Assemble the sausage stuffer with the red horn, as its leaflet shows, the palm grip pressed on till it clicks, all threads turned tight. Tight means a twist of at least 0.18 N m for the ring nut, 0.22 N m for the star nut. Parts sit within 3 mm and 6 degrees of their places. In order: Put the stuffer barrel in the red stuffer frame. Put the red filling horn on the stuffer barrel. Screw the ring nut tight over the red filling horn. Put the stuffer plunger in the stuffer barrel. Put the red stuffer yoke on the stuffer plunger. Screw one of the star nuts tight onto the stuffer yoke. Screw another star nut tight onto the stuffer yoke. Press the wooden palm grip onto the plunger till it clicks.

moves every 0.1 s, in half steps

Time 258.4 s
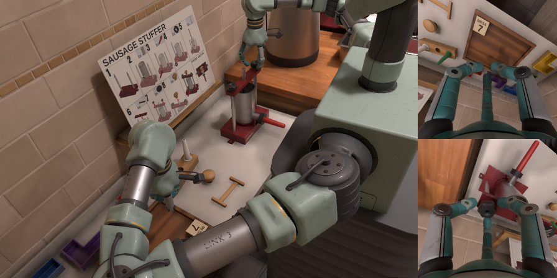C543 R527666532499600500446500416043t500470646i526515646m475515646e597609521 L455668375493599513534515407017t500517646i514491646m486492646e456623298

R501498498502350501500
R502498497502350501500
R502496497502350501500
R502496497503350499500
R501496498503350499500
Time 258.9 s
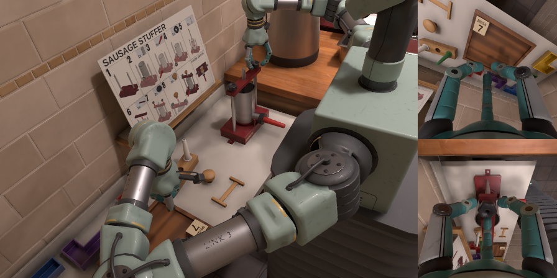C543 R527666532499600500551500414043t500470646i526515646m475515646e597614521 L455668375493599513534515407017t500517646i514491646m486492646e456623298

R501498498503348499500
R501498498500352500500
R502498497500372500500
R502496497500398500500
R501496498502436501500
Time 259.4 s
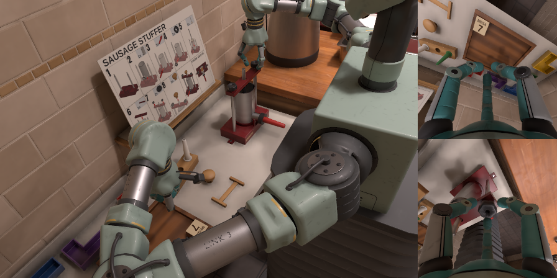C543 R527666532499600500600501492043t500470646i526515646m475515646e597619521 L455668375493599513534515407017t500517646i514491646m486492646e456623298

hold
hold
hold
R502498497
Rt500504500i497498500m503498500
Rt500511500i490494500m510494500
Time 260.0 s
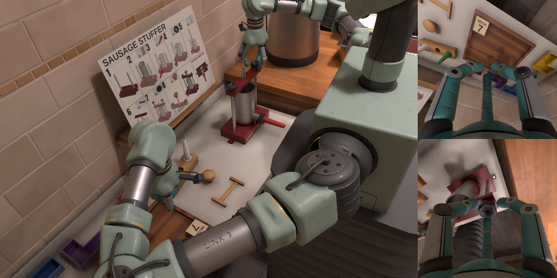C543 R527666532499600500600501500042t500471646i525514646m475515646e597619521 L455668375493599513534515407017t500517646i514491646m486492646e456623298

Rt500511500m510494500
Rt500503500i498499500m502499500
Rt500505497i492496496m508495496
Rt500513493i482490489m518490489
Rt500520489i474485483m526485483
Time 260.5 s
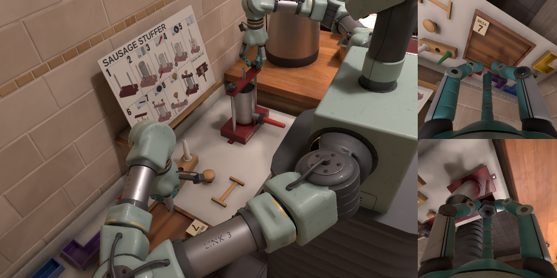C543 R527666532499600500600501500028t500478646i519511646m480511646e597619521 L455668375493599513534515407017t500517646i514491646m486492646e456623298

Rt500519490i475486484m525486484
R504496498500502500500i476486485
R504494498500518500500
R504494498500538500500
R503494499500568500500
R503494499500594500500t500516493i479488488m521489488
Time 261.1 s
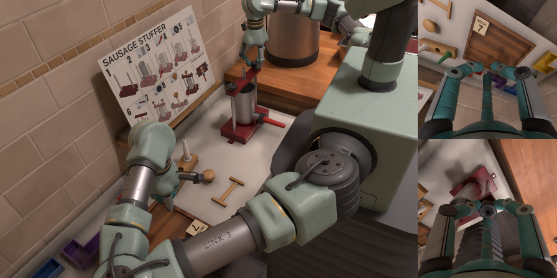C543 R527667532499600500598501481027t500479645i519510646m481510646e597619521 L455668375493599513534515407017t500517646i514491646m486492646e456623298

R504494498500620500500t500513494i482490490m518491490
R504494498500634500500t500515493i479489489m521489489e496474499 Le498500503
R504496498498642499500t500518491i477487486m523488486
R504496498497646501500i476487485m524487485
R504494498497648501500
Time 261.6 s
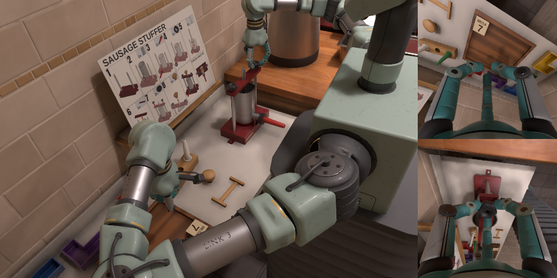C543 R527667532500600500551500414027t500479646i519510646m481510646e597614521 L455668375493599513534515407017t500517646i514491646m486492646e456623298

R504494498499648502500t500519491
R504494498500646500500
R502494497500646500500
R502496497498646499500
R502494497497646501500
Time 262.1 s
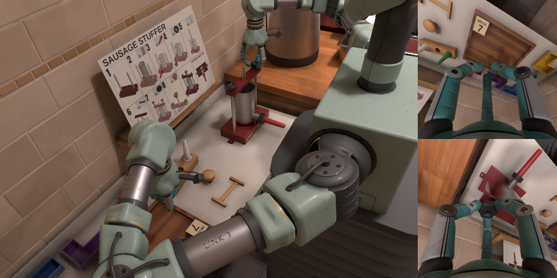C543 R527667533499600500448500415027t500479645i519511646m481511646e598610521 L455668375493599513534515407017t500517646i514491646m486492646e456623298

R502494497499646502500
R503494495499646502500e494474498
R503494495500646500500
R502494497500646500500
R501496496500646500500
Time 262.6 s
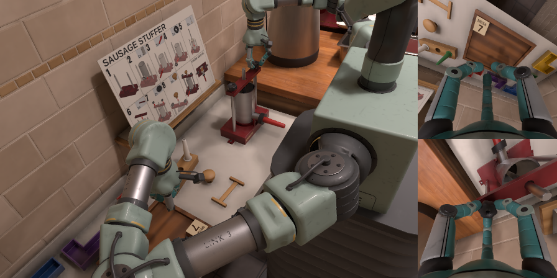C543 R528667533500600500401500516027t500479645i519511646m481511646e598605520 L455668375493599513534515407017t500517646i514491646m486492646e456623298

R501494496499646502500
R501494496499646502500
R502494497499646502500
R501494498500646500500
R501494498500646500500e489472495
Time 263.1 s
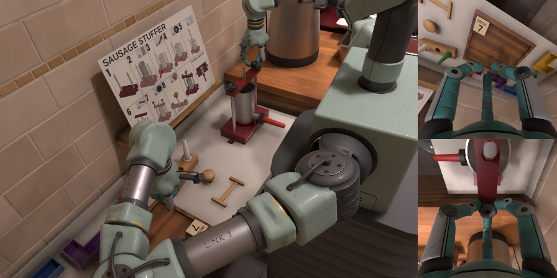C543 R528667532499600500458500591027t500479645i519511646m481511646e597601520 L455668375493599513534515407017t500517646i514491646m486492646e456623298

R501494498500646500500
R501494498500644500500
R501494498500626500500
R501494498500602500500
R501494498500564500500t500515492i478488487m521489488
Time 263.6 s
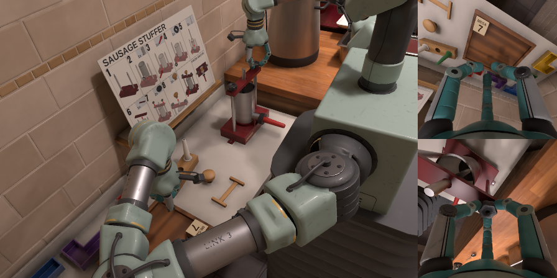C543 R527667532500600500561500580027t500479645i519511646m481511646e596596519 L455668375493599513534515407017t500517646i514491646m486492646e456623298

Rt500517492i477487486m523488487
Rt500518491i475486485m524487486
Rt500516492i478488487m522489488
R501494498502500501500t500518491i475487485m524487486
hold
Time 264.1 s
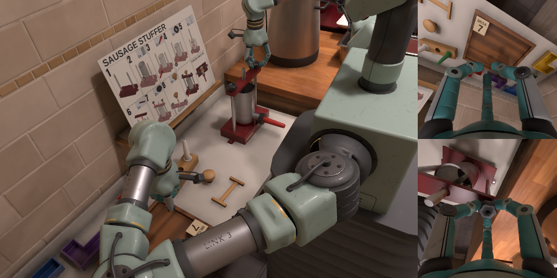C543 R527667532500600500571500571027t500479645i519510646m481511646e596595518 L455668375493599513534515407017t500517646i514491646m486492646e456623298

hold
R501494498500494500500t500514494i481489490m519490490
R501494498500486500500t500505498i493496497m507497497
R501494498500474500500t500499500i501500500m500501500
R501496498500460500500t500498500i502501500m499501500
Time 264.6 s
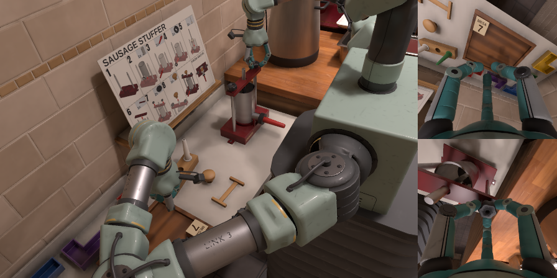C543 R527667532499600500566500575030t500478646i520512646m480511646e596596519 L455668375493599513534515407017t500517646i514491646m486492646e456623298

R504496498500432500500t500497500i503501500m498502500
R504498498500406500500t500496500i504501500m498502500
R502498497500382500500t500495500i504502500m496503500
R502498497502368501500i503502500
R501498498502358501500t500497500
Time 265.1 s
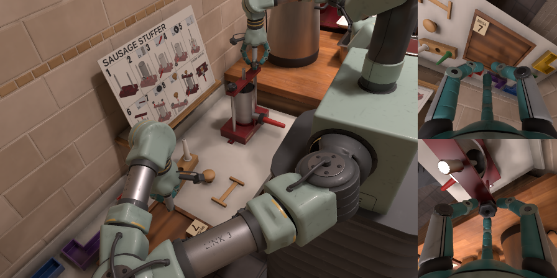C543 R527667532499600500503500600041t500472646i525514646m475514646e597600519 L455668375493599513534515407017t500517646i514491646m486492646e456623298

R504498498502356501500
R504498498501354498500i501501500e493516503
R502498497501356498500
R501496498503354499500
R499498497502356501500
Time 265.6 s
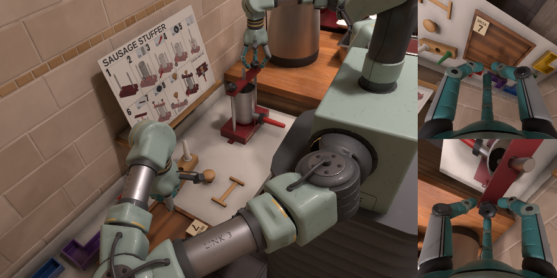C543 R527667532500600500414500551044t500470646i526515646m474515646e598604520 L455668375493599513534515407017t500517646i514491646m486492646e456623298

R501498498500356500500
R502498497500356500500
R502496497500354500500
R502496497502354501500
R501496498502354501500
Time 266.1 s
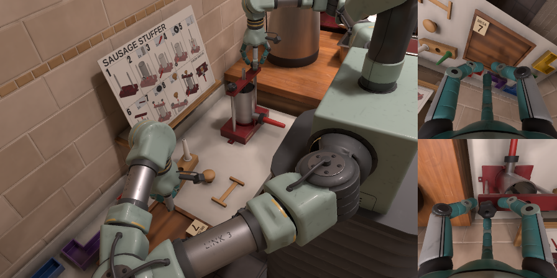C543 R527667532499600500414499449044t500470646i526515646m474515646e598609520 L455668375493599513534515407017t500517646i514491646m486492646e456623298

R501498498502356501500
R501498498503356499500e490512501
R502498497503356499500
R502496497503354499500
R502496497500354500500
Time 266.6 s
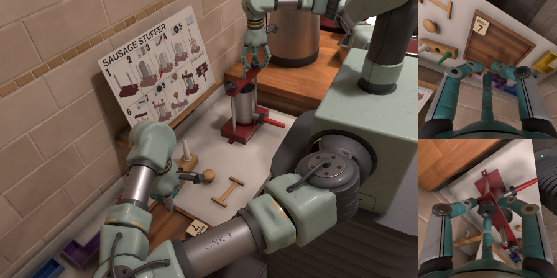C543 R527667532499600500504500400044t500470646i526515646m474515646e598612521 L455668375493599513534515407017t500517646i514491646m486492646e456623298

R501496498500356500500
R501498498500356500500
R501498498502356501500
R503498499502358501500
R501496498502376501500
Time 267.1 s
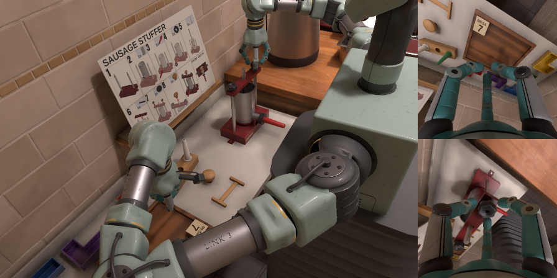C543 R527667532499600500584500446044t500470646i526515646m474515646e597617521 L455668375493599513534515407017t500517646i514491646m486492646e456623298

R502496497502400501500
R502496497502438501500
R502498497500468500500
hold
hold
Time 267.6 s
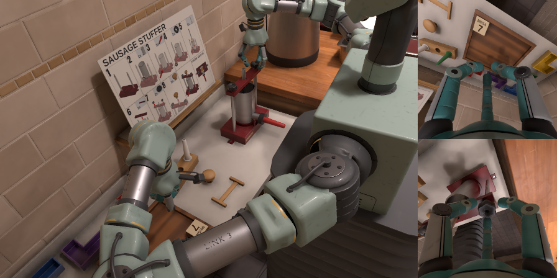C543 R527667532499600500600501500044t500470646i526515646m474515646e597619521 L455668375493599513534515407017t500517646i514491646m486492646e456623298

hold
Rt500503500i497498500m503498500
R501496498t500510500i490494500m510494500
Rt500510500m510494500
Rt500510501i491495500m509495500
